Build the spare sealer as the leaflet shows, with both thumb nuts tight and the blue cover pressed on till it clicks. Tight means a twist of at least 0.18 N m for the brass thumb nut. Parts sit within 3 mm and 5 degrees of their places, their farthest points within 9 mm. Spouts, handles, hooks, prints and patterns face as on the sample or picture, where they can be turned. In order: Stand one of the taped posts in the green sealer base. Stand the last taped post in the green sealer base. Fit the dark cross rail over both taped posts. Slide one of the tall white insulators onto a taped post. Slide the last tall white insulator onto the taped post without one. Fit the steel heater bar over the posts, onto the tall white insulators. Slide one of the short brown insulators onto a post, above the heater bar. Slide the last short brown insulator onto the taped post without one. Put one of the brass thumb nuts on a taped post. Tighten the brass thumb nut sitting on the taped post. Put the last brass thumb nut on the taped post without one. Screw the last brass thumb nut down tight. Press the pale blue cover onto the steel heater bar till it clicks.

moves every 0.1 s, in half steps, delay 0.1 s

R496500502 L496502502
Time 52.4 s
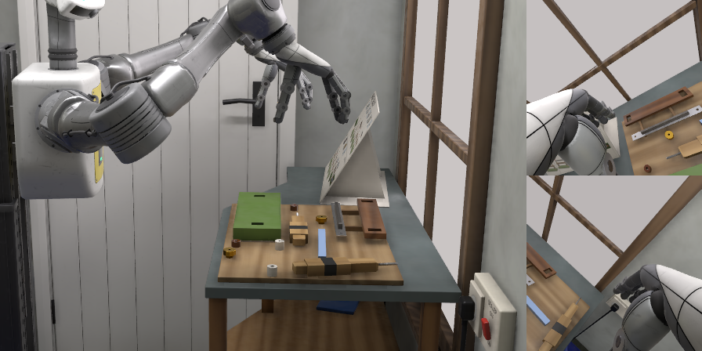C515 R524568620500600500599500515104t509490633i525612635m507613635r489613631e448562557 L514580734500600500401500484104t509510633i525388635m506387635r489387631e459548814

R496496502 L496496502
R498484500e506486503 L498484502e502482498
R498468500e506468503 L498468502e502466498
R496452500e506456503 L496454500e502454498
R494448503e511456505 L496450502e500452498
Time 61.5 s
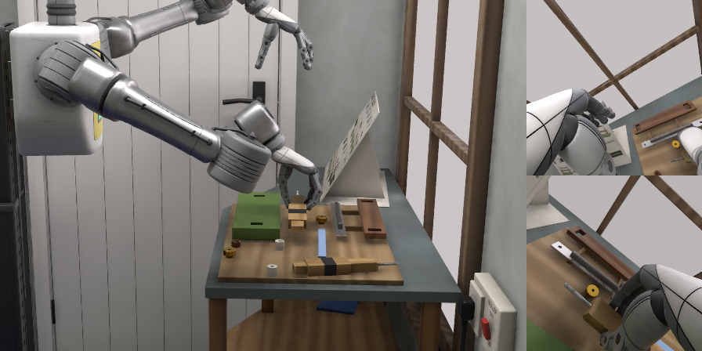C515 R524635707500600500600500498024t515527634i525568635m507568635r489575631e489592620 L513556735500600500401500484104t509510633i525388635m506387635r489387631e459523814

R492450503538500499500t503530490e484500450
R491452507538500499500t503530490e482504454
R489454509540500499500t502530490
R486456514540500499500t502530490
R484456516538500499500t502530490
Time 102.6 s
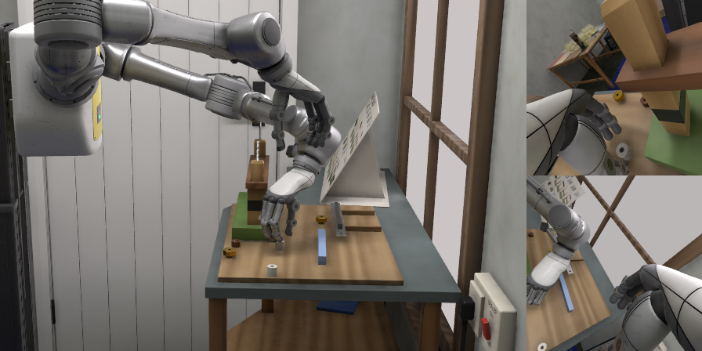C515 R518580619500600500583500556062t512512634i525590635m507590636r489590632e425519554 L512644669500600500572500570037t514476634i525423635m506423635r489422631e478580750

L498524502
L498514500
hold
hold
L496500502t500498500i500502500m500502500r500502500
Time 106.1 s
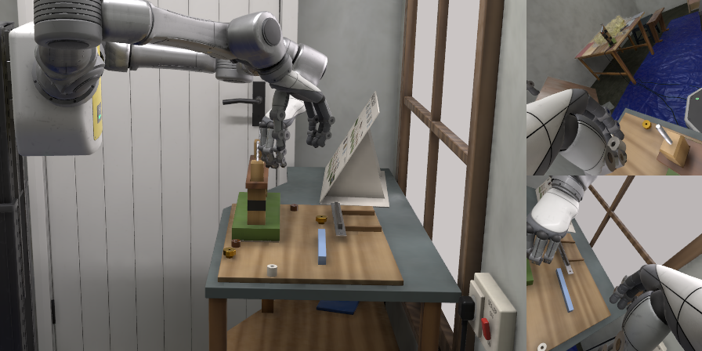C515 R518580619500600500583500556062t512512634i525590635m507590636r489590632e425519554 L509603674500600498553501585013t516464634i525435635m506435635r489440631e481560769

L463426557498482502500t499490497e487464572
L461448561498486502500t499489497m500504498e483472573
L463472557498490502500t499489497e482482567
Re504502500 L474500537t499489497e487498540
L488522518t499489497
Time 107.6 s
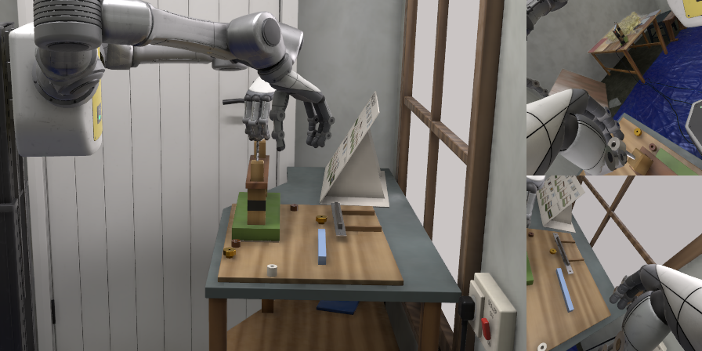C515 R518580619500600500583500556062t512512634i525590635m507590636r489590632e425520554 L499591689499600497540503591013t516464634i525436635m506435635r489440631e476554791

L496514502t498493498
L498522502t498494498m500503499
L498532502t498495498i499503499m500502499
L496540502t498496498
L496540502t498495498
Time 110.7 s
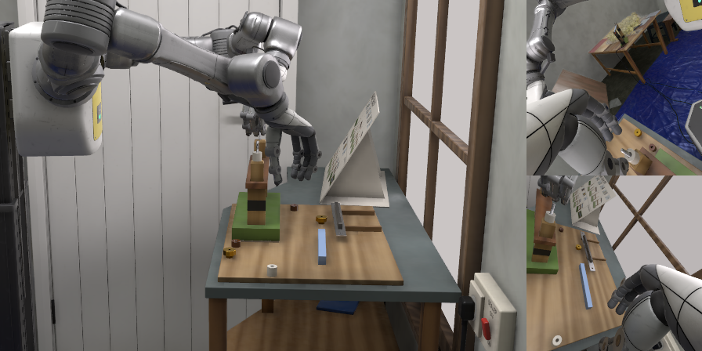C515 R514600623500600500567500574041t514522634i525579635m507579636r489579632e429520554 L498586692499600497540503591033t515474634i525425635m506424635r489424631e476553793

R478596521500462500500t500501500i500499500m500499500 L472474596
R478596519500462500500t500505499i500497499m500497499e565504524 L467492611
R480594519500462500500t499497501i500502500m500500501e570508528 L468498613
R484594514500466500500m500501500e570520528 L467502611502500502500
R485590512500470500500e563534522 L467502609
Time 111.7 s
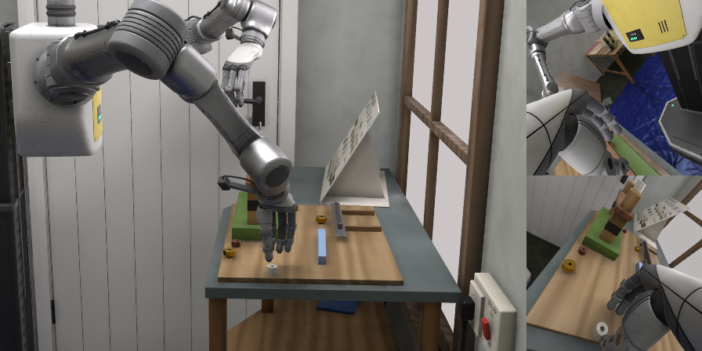C515 R507639628499600500527500596037t514524634i525577636m507578635r489578632e455529563 L484580741500600498540502592033t515474634i525425635m506424635r489424631e447549832

L467502611
L467504611
L469504611
L469504609
L470504600
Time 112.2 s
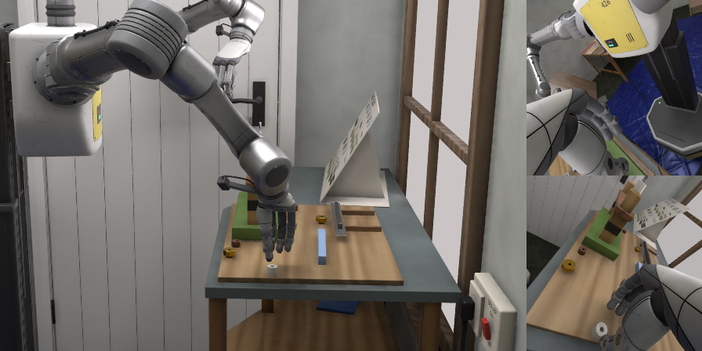C515 R507639629500600500527500596036t514524634i525577636m507577635r489578632e455529563 L475580772501600499540501592033t515474634i525425635m506424635r489424631e423545846

L476502580e447478515
L483502555
L492502529
hold
hold
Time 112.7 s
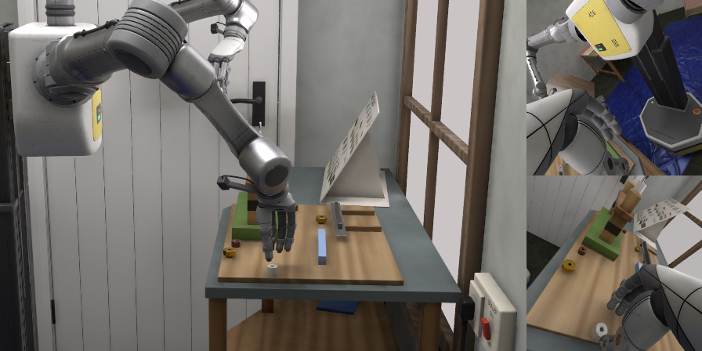C515 R507639629500600500527500596036t514524634i525577636m507577635r489578632e455529563 L471580787501600499540501592033t515474634i525425635m506424635r489424631e409541850

L498502500502500500500
hold
hold
L496504499
R498502498
hold
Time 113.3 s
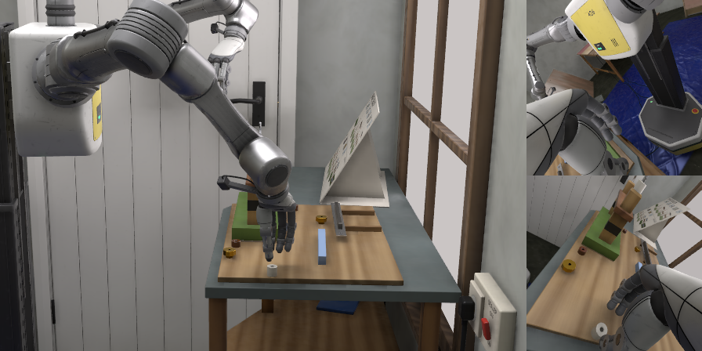C515 R507639629500600500527500596036t514524634i525577636m507577635r489578632e455529563 L471580788501600500540500592033t515474634i525425635m506424635r489424631e409541850

hold
hold
R500516500
R500532500
R500540500
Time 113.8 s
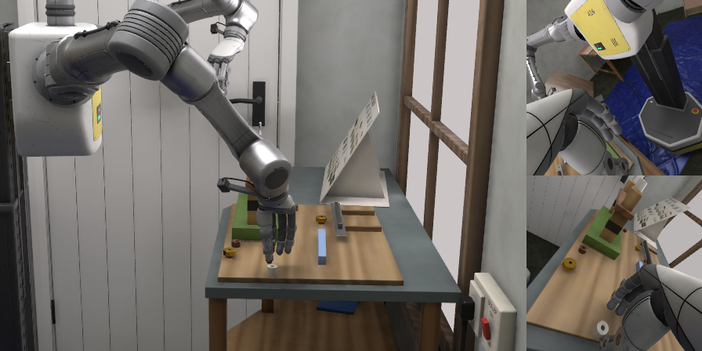C515 R507641628500600500527500596036t514524634i525577636m507577635r489578632e455529563 L471580788501600500540500592033t515474634i525425635m506424635r489424631e409541850

R500536500
R498530498
R498522500500500500500
R498514500
R498506500
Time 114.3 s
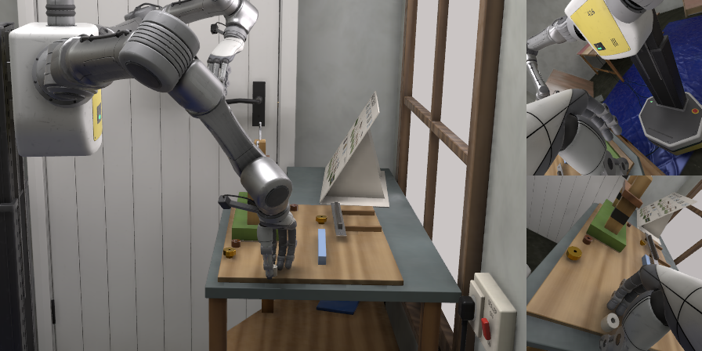C515 R508649628500600500527500596036t514524634i525577636m507577635r489578632e459534565 L471580788500600500540500592033t515474634i525425635m506424635r489424631e409541850

hold
Rt500502500i500497500m500498500r500498500
Rt501506500i500494500m500495500r500494500
Rt501509500i500490500m500492500r500491500
Rt502510500i500494500m500490500r500494500
Rt501504500i500493500m500495500r500494500
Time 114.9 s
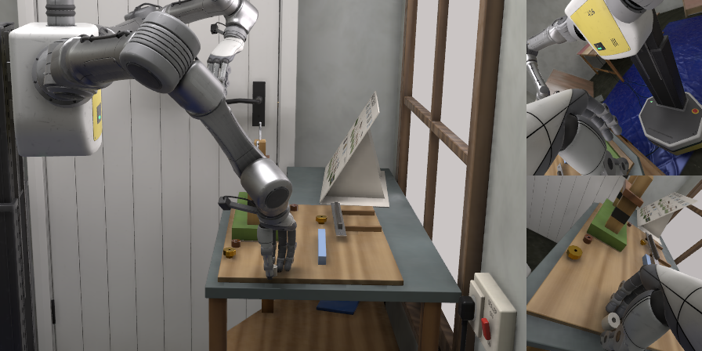C515 R508649628500600500527500596023t515531634i525570636m507571635r489571632e459534565 L471580788500600500540500592033t515474634i525425635m506424635r489424631e409541850

Rt501504500m500496500r500496500
Rt500503499i500495499m500499500
Rt501509498i499494498m500498499r500493500
Rt501510497i499493498m500498499
Rt501510497i499494498
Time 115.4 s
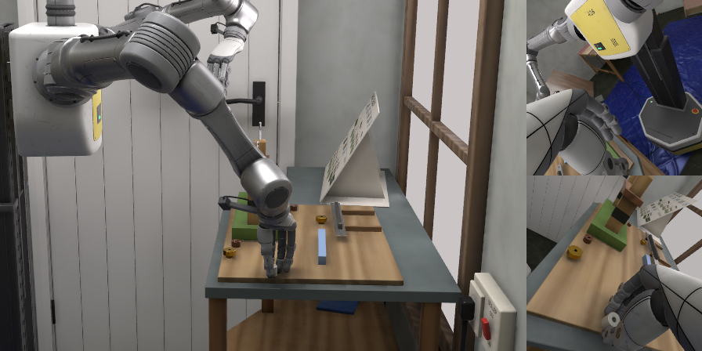C515 R508649628500600500527500596015t516535634i525565636m507566635r489565632e459534565 L471580788500600500540500592033t515474634i525425635m506424635r489424631e409541850

Rt501510497i499493498m500497499
Rt500509497r500499500
Rt500509498i499492498
R498498500t500509498
R498484500t500509497
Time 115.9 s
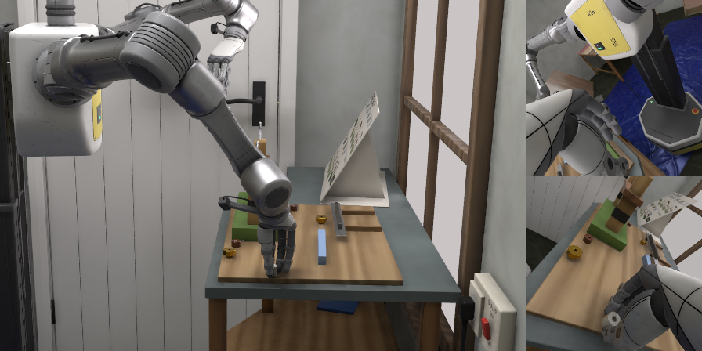C515 R508649628500600500527500596013t516536634i525565636m507566635r489560632e459534565 L471580788500600500540500592033t515474634i525425635m506424635r489424631e409541850

R498466500t500508498i499494498
R498440500t500506498i499495498m500499499e475466491
R498418500500498500500t500504499i499496499m500499500e464458488
R498398500500494500500t500503499i499497499e454460484
R496392502500490500500t500504499e449464482
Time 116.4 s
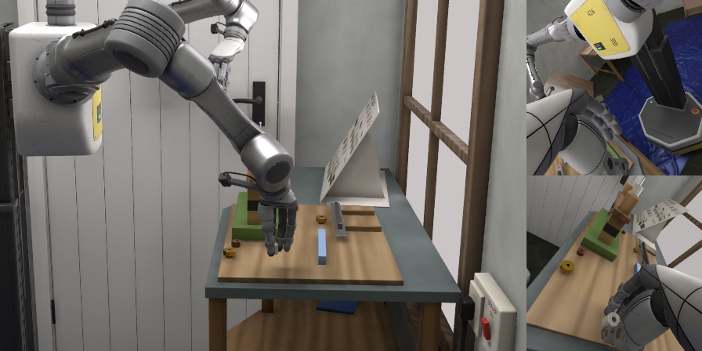C515 R508634628500600500526500597014t516535634i525565636m507566635r489560632e454528562 L471580788500600500540500592033t515474634i525425635m506424635r489424631e409541850

R498388502500488502500t500504499
R498386502500488502500t500504499
R499386504500488502500t500504499
R497388512500488502500t500504499
R497392527500488502500t500505499
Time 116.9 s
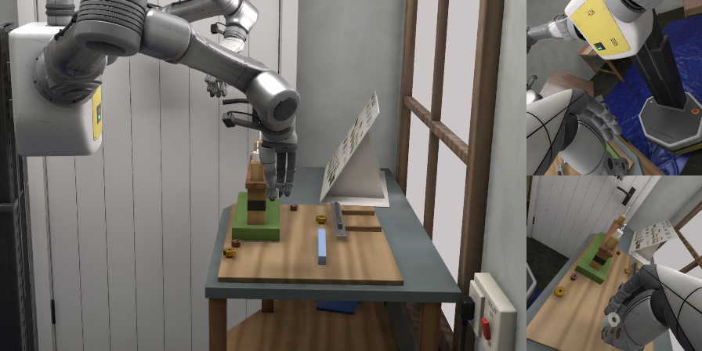C515 R507608629500600500517500599014t516535634i525565636m507565635r489560632e441521558 L471580788500600500540500592033t515474634i525425635m506424635r489424631e409541850

R497398543500486502500e508472513
R494412565500486502500e527470523
R494428585500486500500t500504499e540468531
R492450598500488500500t500504499i500497499e553468540
R491468606502488502500t499503499e562470549
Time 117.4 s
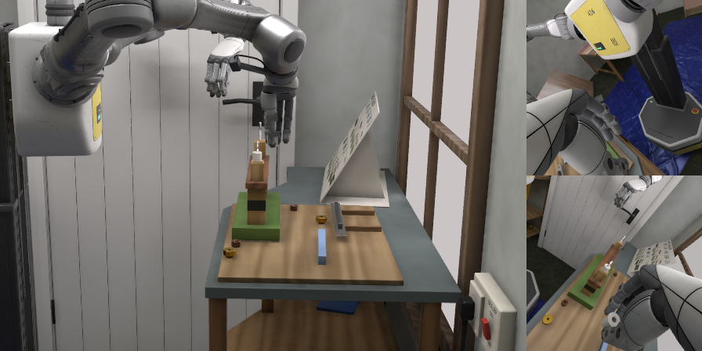C515 R507583642500600500505500600014t516535634i525565636m507565635r489560632e444515562 L471580787500600500540500592033t515474634i525425635m506424635r489424631e409541850

R489484610502488502500t499503499e569472556
R490494614502488500500t499503499e572476564
R490500614502488500500t500505499e573476570
R490502612502488500500t500507499i499496499e572480576
R492502612502488500500t500508498e568482580
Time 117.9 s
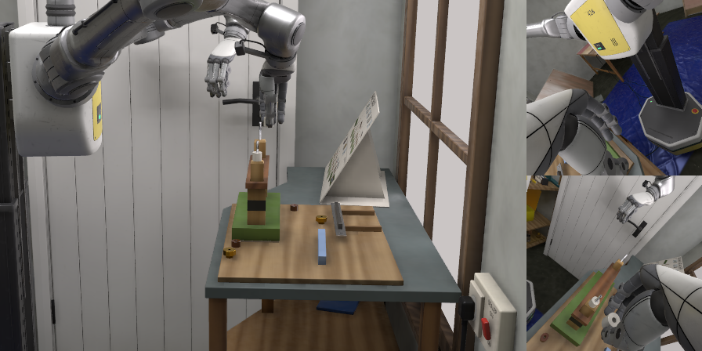C515 R505579670499600500494500600014t516534634i525565636m507565635r489560632e461507577 L471580788500600500540500592033t515474634i525425635m506424635r489424631e409541850

R492502614502488500500t500507498m500498499r500499500e567484586
R490502614502488500500t500505499e564486591
R490502612504488498500t499503499i500496499m500498499e558492594
R492502612504488498500t499502499m500499500e552496596
R492502612502486500500t499502499i500497499e549500601
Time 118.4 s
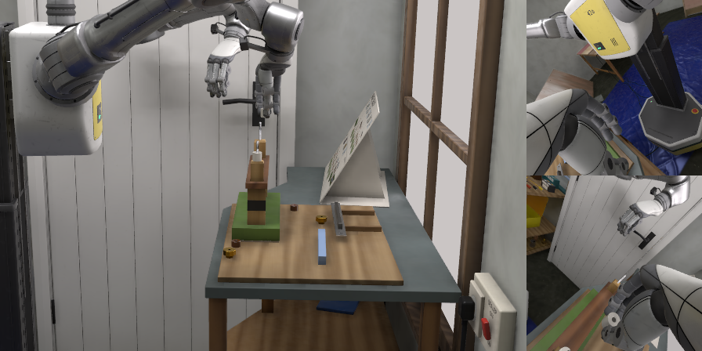C515 R503579703499600500482500598014t516535634i525565636m507565635r489559632e477503599 L471580788500600500540500592033t515474634i525425635m506424635r489424631e409541850

R492504612502486500500t499502499e545504603
R492506612504488500500t500504499e541510602
R491508610504490500500t500506499e535516603
R491512610502490500500t500509498i499496499m500499499e531522603
R493524604502492498500t500508498e527528602
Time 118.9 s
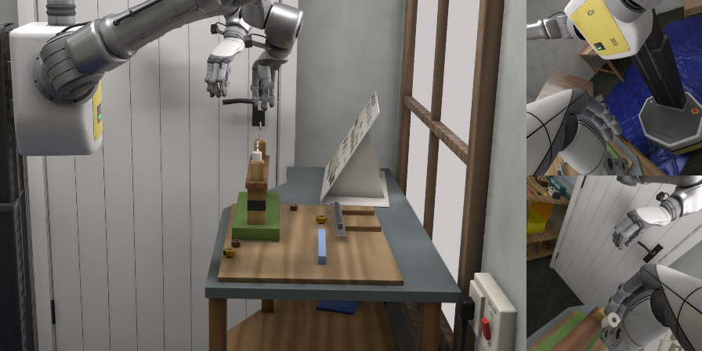C515 R501579732498600501471499596014t516535634i525565636m507565635r489559632e488503626 L471580788500600500540500592033t515474634i525425635m506424635r489424631e409541850

R493536592t500506499m500498499e519528592
R495542559502498500500t499504499i499496499e514528563
R497540529t499504499e510524535
R499526506t499503499i499497499m500499500
R500512496t499503499
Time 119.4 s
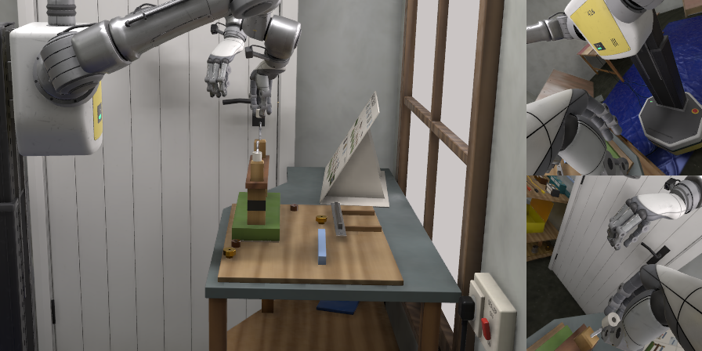C515 R499588750498600500468499595014t516535634i525565636m507565635r489559632e492509646 L471580788500600500540500592033t515474634i525425635m506424635r489424631e409541850

Rt499503499i500498499
R498502498502500498500t499502500
Rt499502500
Rt500504499
Rt500504499
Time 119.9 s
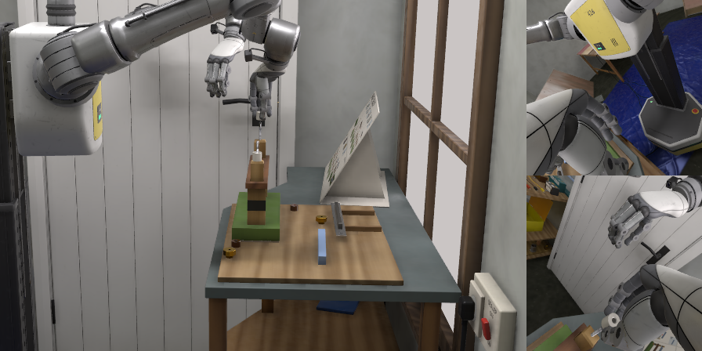C515 R500589750499600501468498595015t516534635i525565635m507565635r489559632e492510646 L471580788500600500540500592033t515474634i525425635m506424635r489424631e409541850

Rt500503499
R499500494t499502499
R499500494
hold
Rt500506499i499497500
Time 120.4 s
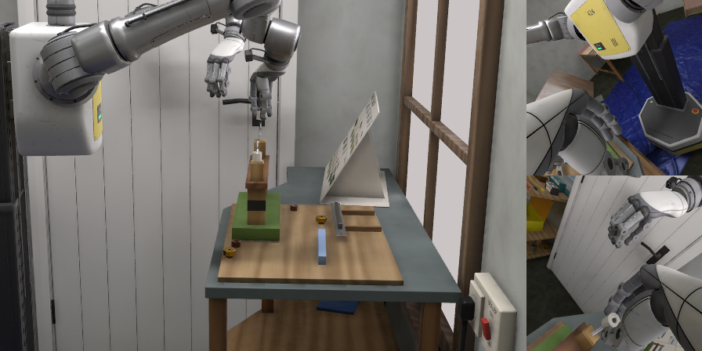C515 R500589749499600501468498595015t516534634i525565635m507565635r489559632e492510646 L471580788500600500540500592033t515474634i525425635m506424635r489424631e409541850

Rt500507498i499496499
Rt500508498
R498504496t500505499
R496508497500500496500t500504499
R496512499t500504499m500498499
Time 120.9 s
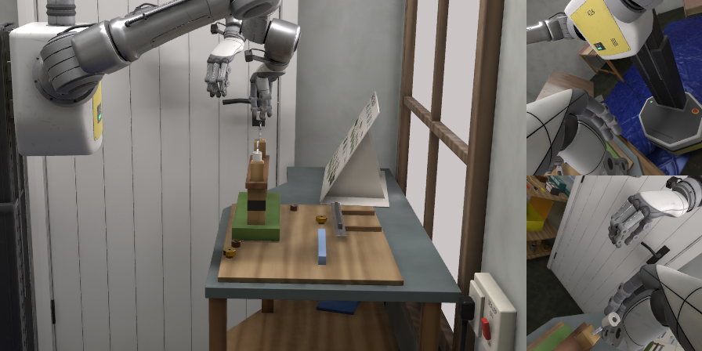C515 R500589749499600501468499595014t516535634i525565636m507565635r489559632e492510646 L471580788500600500540500592033t515474634i525425635m506424635r489424631e409541850

R496510499501500496500t500504499i500497499
R498512498t500504499
R498512496t500504499
R498518498t500504499m500499500
R498528498t500504499
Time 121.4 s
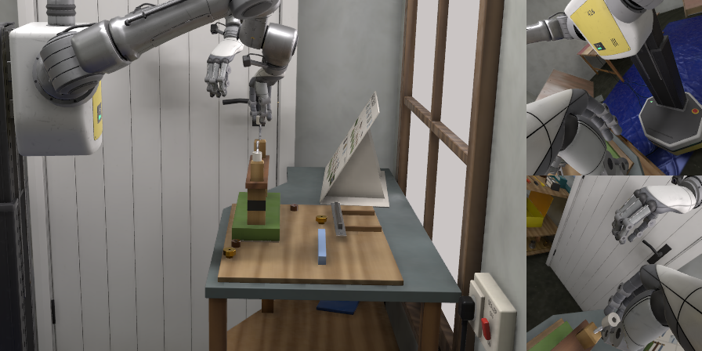C515 R500592749501600502468499595014t516535634i525565636m507565635r489559632e492509646 L471580788500600500540500592033t515474634i525425635m506424635r489424631e409541850

R498536498t500505499
R498540496t500504499e507520511
R498538496t500504499e505514511
R498530496t500503499
R498518498t500503499i499498499
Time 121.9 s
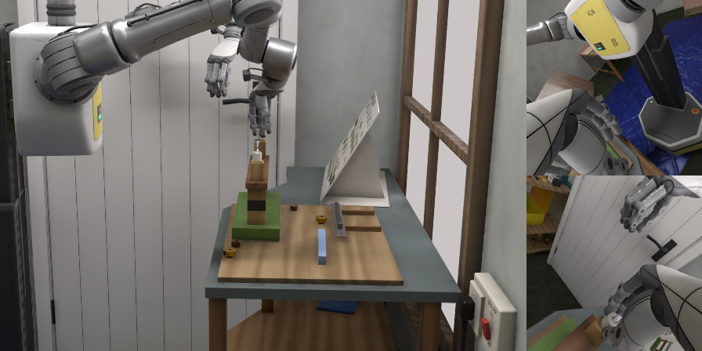C515 R500601749501600502468499595014t516535634i526565636m507565635r489559632e494513648 L471580788500600500540500592033t515474634i525425635m506424635r489424631e409541850

Rt500503500i499498500
R498504498t500505499
Rt500507498i499496499m500499499
Rt500506499
Rt500502500i500498500m500499500
Rt500499500i500500501m500500501
Rt500499500i500501500m500501500r500501500
Rt500499500m500501500
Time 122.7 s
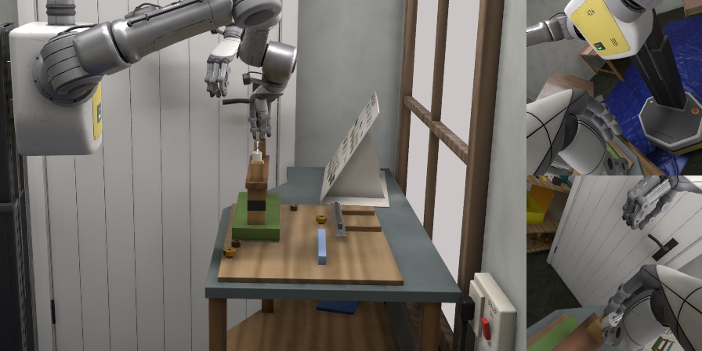C515 R500602749502600502468499595015t516534635i525565637m507565636r489559632e494514649 L471580788500600500540500592033t515474634i525425635m506424635r489424631e409541850

Rt500499500i500502500m500502500r500502500
Rt500498500i500502500m500502500r500502500
Rt499495500i500506500m500505500r500506500
Rt499493500i500509499m500508500r500510500
Rr500513500
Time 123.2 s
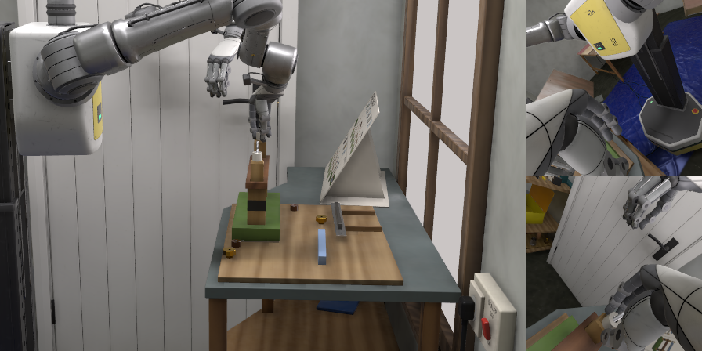C515 R500603749501600502468499595023t515530635i525569636m507569635r489563632e494514649 L471580788500600500540500592033t515474634i525425635m506424635r489424631e409541850

Rr500511500
hold
hold
R498494496
R498486496
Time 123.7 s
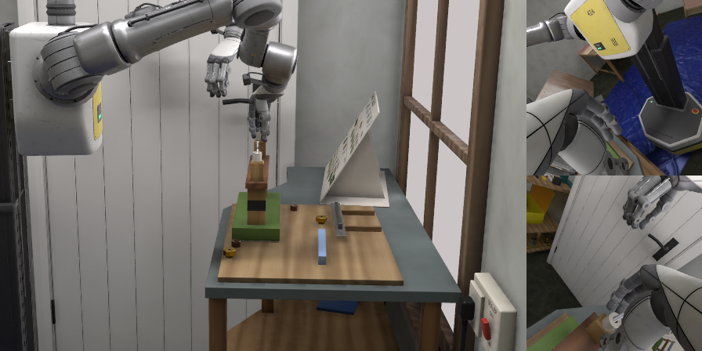C515 R500603749501600502468499595033t514526635i525576635m507575635r489576632e494514649 L471580788500600500540500592033t515474634i525425635m506424635r489424631e409540850

R498472496
R498458498
R498440498e491478489
R498424498e486470488
R498416496e486470488
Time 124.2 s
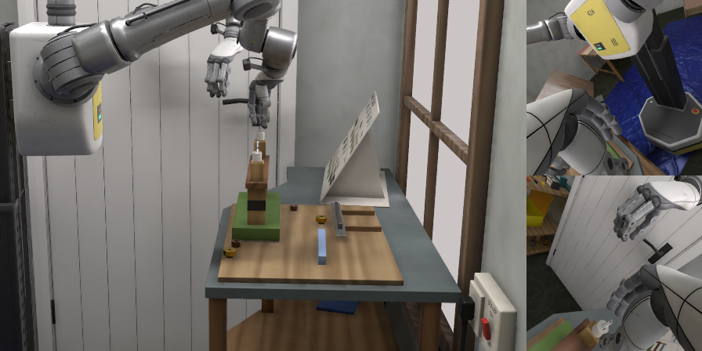C515 R500592749502600502468499595033t514526635i525576635m507575635r489576632e493510647 L471580788500600500540500592033t515474634i525425635m506424635r489424631e409541850

R498418496e488474487
R498432498e491480493
R498452498
R498472498
R498488496
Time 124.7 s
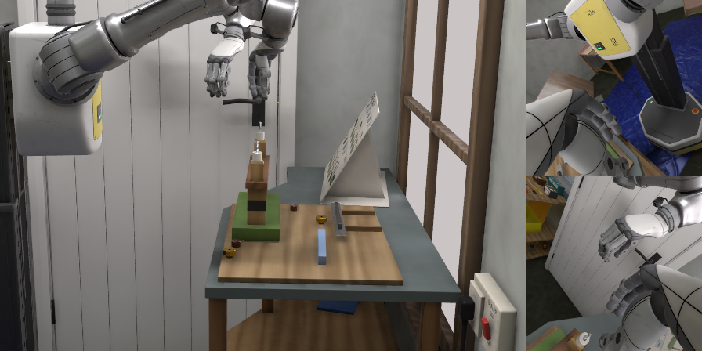C515 R499574749502600502468499595033t514526635i525576635m507575635r489576632e489503643 L471580788500600500540500592033t515474634i525425635m506424635r489424631e409541850

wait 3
R498502498
hold
R498502500
hold
R498502498
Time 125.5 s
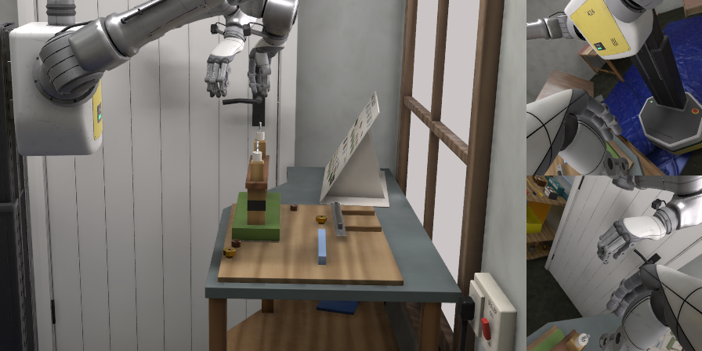C515 R500573749501600502468499595033t514526635i525576635m507575635r489576632e489503643 L471580788500600500540500592033t515474634i525425635m506424635r489424631e409541850

hold
hold
R500502496
R506502499501500496500
R518502502505498489500
R533500506506496481500
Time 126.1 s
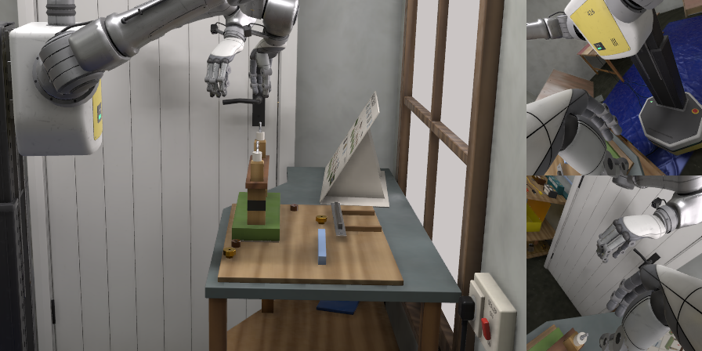C515 R501574750503600502468499595033t514526635i525576635m507575635r489576632e489503643 L471580788500600500540500592033t515474634i525425635m506424635r489424631e409541850

R549498508508494471500e497496508
R562496513511490462500e495492509
R572490513512486454500e497494508
R583482516513482446500e497494508
R587474520515476438500e495492509
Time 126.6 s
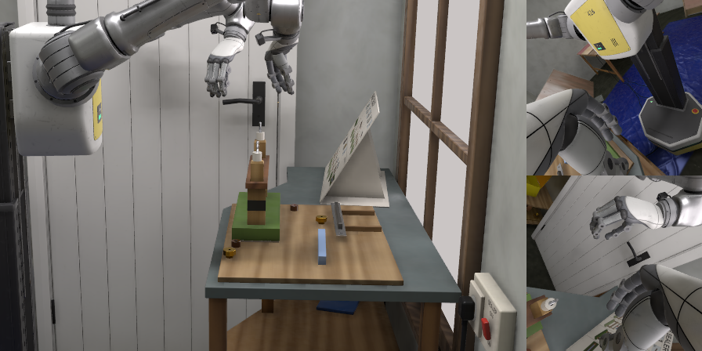C515 R518572754533594512460502591033t514526635i525576635m507575635r489576632e488501645 L471580788501600500540500592033t515474634i525425635m506424635r489424631e409541850

R587464522516470430500e493490509
R582452524513464424500e493488509
R570444526510458418500e493488509
R554438530508450414500e493488511
R532440530503442411500e491488511
